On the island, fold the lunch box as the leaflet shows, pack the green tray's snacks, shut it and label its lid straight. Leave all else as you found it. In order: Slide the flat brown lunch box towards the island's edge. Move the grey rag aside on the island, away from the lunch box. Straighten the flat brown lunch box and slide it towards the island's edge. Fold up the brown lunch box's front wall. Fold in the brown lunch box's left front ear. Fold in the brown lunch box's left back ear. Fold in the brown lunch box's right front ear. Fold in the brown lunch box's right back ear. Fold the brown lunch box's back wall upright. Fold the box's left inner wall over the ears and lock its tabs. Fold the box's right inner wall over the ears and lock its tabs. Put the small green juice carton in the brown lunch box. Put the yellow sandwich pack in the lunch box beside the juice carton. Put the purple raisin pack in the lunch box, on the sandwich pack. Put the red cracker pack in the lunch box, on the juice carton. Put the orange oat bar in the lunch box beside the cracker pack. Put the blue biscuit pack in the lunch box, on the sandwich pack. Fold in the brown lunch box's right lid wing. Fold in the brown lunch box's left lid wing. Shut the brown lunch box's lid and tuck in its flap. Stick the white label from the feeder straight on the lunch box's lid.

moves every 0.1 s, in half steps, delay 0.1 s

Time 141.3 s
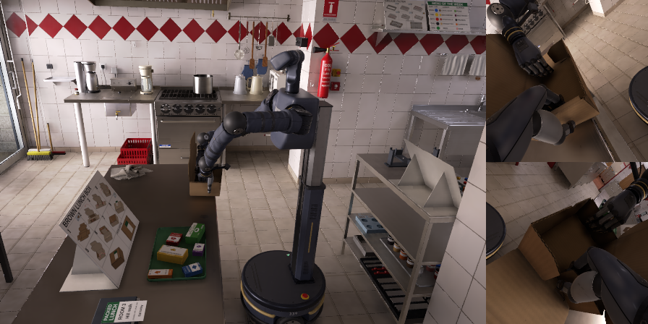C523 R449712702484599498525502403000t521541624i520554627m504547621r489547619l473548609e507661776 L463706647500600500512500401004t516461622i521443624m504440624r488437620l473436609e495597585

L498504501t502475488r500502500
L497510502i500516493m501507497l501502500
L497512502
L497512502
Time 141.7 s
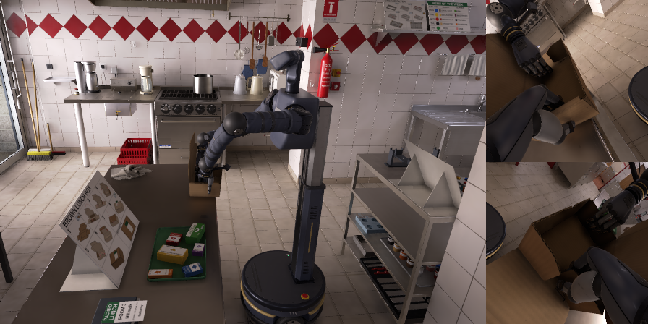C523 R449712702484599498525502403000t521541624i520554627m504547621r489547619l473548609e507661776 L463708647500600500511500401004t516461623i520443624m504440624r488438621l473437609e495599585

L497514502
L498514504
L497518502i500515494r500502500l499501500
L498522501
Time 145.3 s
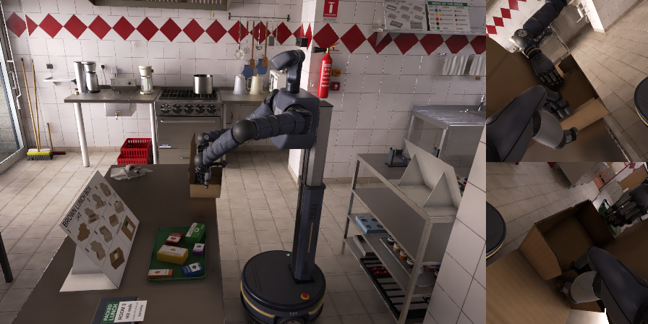C523 R450712702483599498525502403000t520541624i520554627m504548622r489547619l473548609e507661776 L461695642499599512505512401025t515474624i521435624m504433625r487432621l473430610e505602571

Li500495502
Li500494502
Rt496528486 Lm500498501
Li501493502
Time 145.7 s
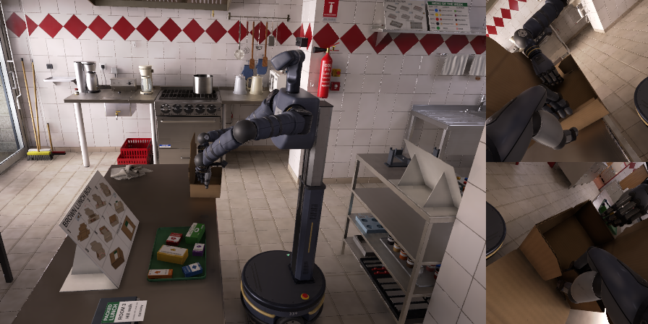C523 R450712702483599498525502403000t520541624i520554627m504548622r489547619l473548609e507661776 L461695642499599512505512401025t515474624i521434625m504433625r487432621l473430609e505602571

hold
Li500493502
Li500492502m499499501
hold
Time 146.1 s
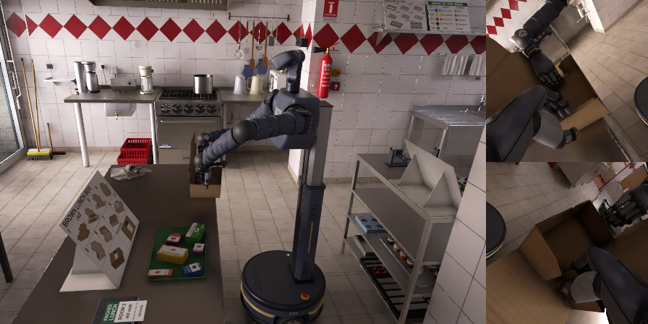C523 R450712702483599498525502403000t520541624i520554627m504548622r489547619l473548609e507661776 L461695642499599512505512401026t515474624i521434625m504432625r487432621l473430610e505602571

hold
hold
L498504501t500501500i501491502
L499486508494496499500t500503500i501488502m500496502r500497500l499497500
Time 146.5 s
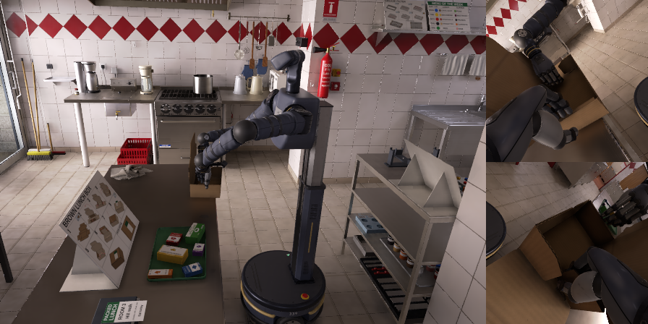C523 R450712702483599498525503403000t520541624i520554627m504548622r489547619l473548609e507661776 L461695642499599512505512401026t515474624i521433625m504431625r487432621l473430610e505602571

L497480531493486500500i500495500m500496501
L498482550492478499500t500503500i500502499m500498500r500497500l500497500
L500492559492476499500t500504500i499503499m500498499r500496500l500496500
L496500557492476499500
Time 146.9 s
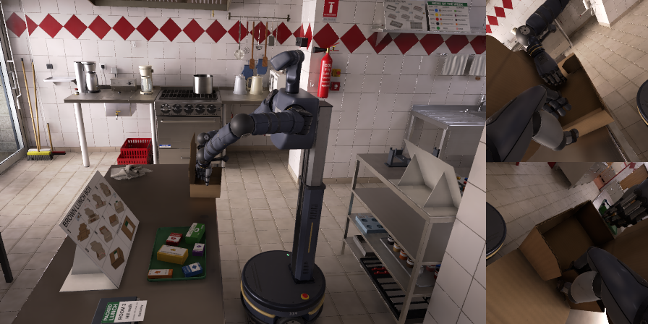C523 R450712702484599498525502403000t520541624i520554627m504548622r489547619l473548609e507661776 L461692649499600507516507402035t515477624i521426626m503428626r487428621l473426610e500593578

L496512549492476499500t500505500i500498499m501496499r500496500l500496500
L495524542493476500500t500503500
L497538534496474501500t500505500i500495500m500495500r500495500l500496500
L497550527498474501500i500497500m500497500r500497500
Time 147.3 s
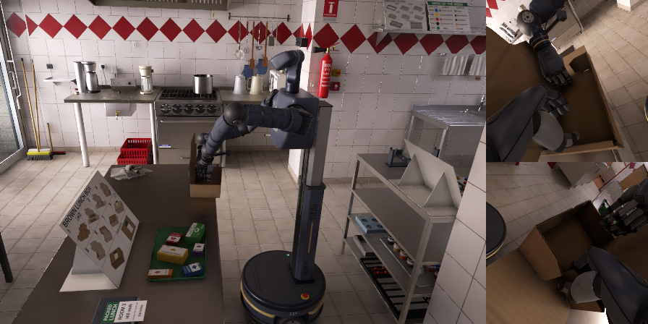C523 R450712702484599498525502403000t520541624i520554627m504548622r489547619l473548609e507661776 L460695659499600501534501406043t515482624i521424625m504424625r487424621l473422610e493588592

L494564516498474501500t500504500i500496500m500496500r500496500l500496500
L493568507499474498500
L494560502499484498500
L494544499500494500500
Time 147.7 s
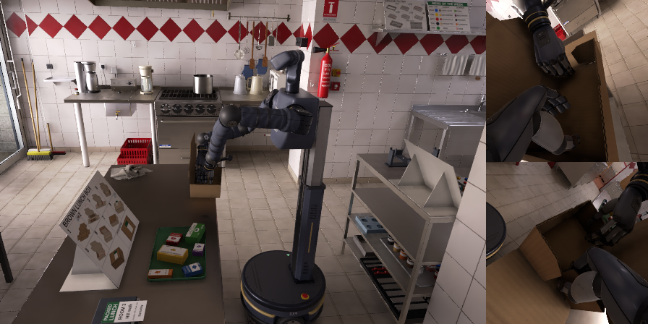C523 R450712702484599498525502403000t520541624i520554627m504548622r489547619l473548609e507661776 L459707663500600500550500413051t515486624i521420625m504420625r487420621l473418610e490595598

L497534500
L500530500
L500522497
hold
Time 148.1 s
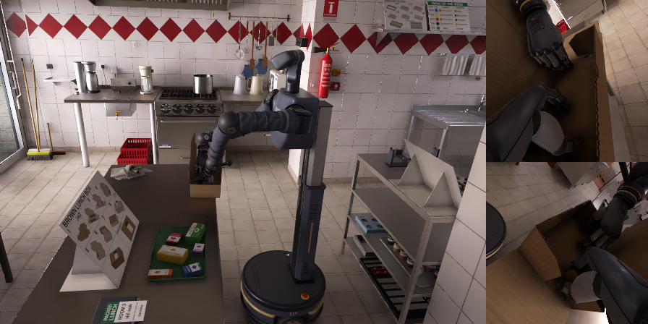C523 R450712702483599498525503403000t520541624i520554627m504548622r489547619l473548609e507661776 L459713663499600500552500415052t515488624i521421625m504420625r487419621l473417610e489601599

hold
R502510499500502497500t498515495i500488496 Lt500498500
R504506499500504497500t499500500i499500500m500500501
R504502499500504497500t500499500i500501500m500502500r500502500l500502500 Li500498501
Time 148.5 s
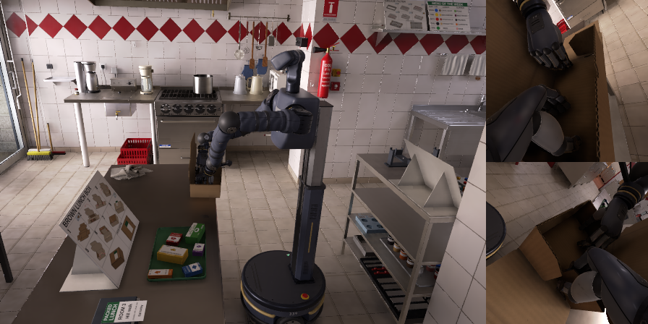C523 R450712702484599498523502403000t520540624i521555627m504548622r489547619l473548609e508661777 L459713663500600500552500415052t515488624i521421625m504420625r487419621l473417610e489601599

R503498498502506499500m500500499r500501500l500501500 Lt500497501m499499501
R502494499500506500500t501501499i500501499m500501499r500502500l500502500 L502522496i500497501
R500492503500504500500i500500499r500501500l500501500 Lm499498501
R500490507501496504500t499492499i499511499m500510501r500508500l499513500 Lt500496500i499497500
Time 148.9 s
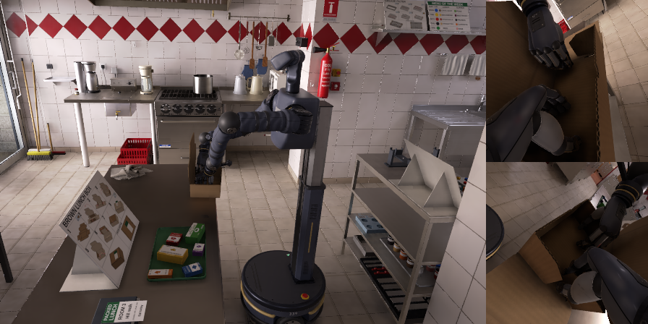C523 R451711702484599499519503402000t520538624i520556626m504549622r489549619l473550609e509661778 L459713663500600500552500415052t515488625i521421626m504420625r487419621l473417610e489601599

R499488513501488509500t497494500i500508499m500508502r499509501l498511501
R499482513504488512500t496487500i500511499m500514502r499514502l500517500 Li500496500m500499500
R499476513503490515500t497495501i501503500m500508502l500507500 Lt501496500
R499468513501494516500t498492500i501506500m500511501r500511501l501508500
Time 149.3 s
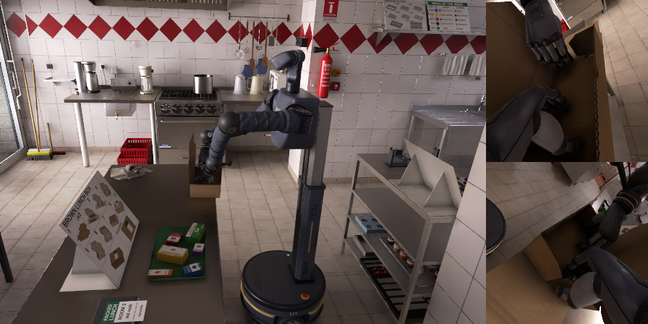C523 R452707705476597500526506404021t517528624i520567625m504562624r488562621l472566610e510659782 L459713663500600500552500415052t515487625i521420625m504419625r487419621l473417610e489601599

R499462516500498517500t499497500i501503500m500506501l500505500
R498458511500500514500t499494500i500506500m500508501r500508500l500508500
R499458508500500510500t499497500i500503500m500504500r500504500l500505499
R497458507499500508500t499494500i500505500m500506500r500506500l500506499 Lt501496500
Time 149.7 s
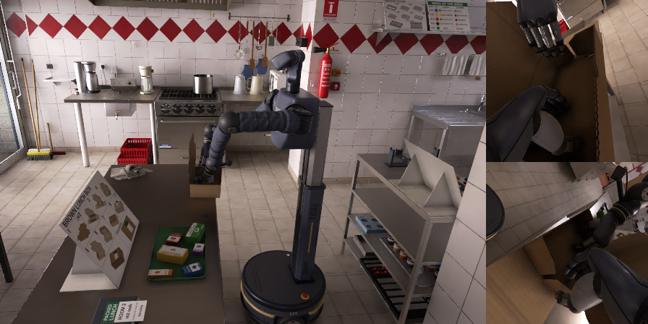C523 R452698707465594499527509404034t516522624i521572625m504572625r488572621l472574610e512656787 L459713663500600500552500415052t515487624i521420625m504419625r487419621l473417610e489601599

R497460507496502508500t500496500i500503500m500503500r500503500
R508470514487510509500t500496500i500503500m500503500r500504500l500504500
R519482521477518509500i500502500m500502500 Lm500500501
R524494524471522508500 Lt501495500
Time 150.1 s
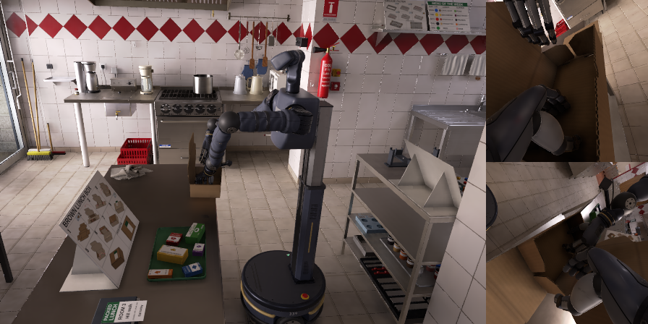C523 R453690709458591495521504402043t515518624i521576625m504576625r488577621l472579609e519653794 L459713663500600500552500415052t515487624i521420625m504419625r487419621l473417610e489601599

R524502524470524506500t500498500i500501500m500502500r500501500l500501500
R524508524471524508500t500499500i500501500m500501500
R526512523471522508500t500498500i500501500m500501500r500502500l500501500 Li499496501
R529518524471522508500t500499500i500501500r500501500 Lt500495500
